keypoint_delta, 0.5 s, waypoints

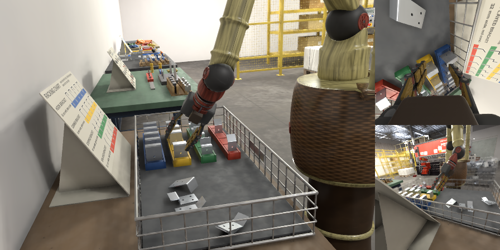R -51 365 976, -45 77 44, -86 -51 1, 64. Base. Camera 500, -2 31 95, 100 6 0

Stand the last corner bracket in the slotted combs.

R532523426473477532494529421 B500500500
